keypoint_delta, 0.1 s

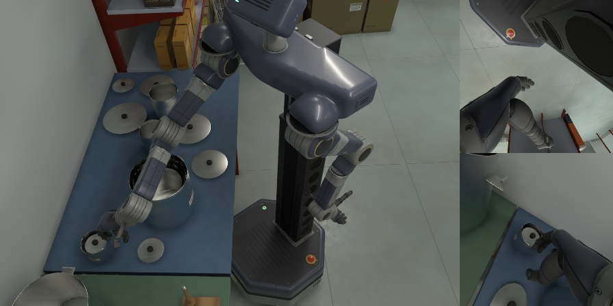R -448 1130 596, -3 100 0, -97 -3 25, 45, tips 15 17 124, 24 77 125, 7 77 126, -10 41 64, -21 38 58. L 387 1406 868, 80 19 57, 16 -98 11, 96, tips 15 21 118, 21 -115 119, 4 -115 120, -13 -116 117, -28 -113 96. Base. Camera 2051, -5 77 64, 100 7 0

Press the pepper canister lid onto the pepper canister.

R549517498501500492499499514t500500500i500500500m500500500r500500502l500499500 L500500500500500500500500500t500500500m500499501r500500500 B500500500
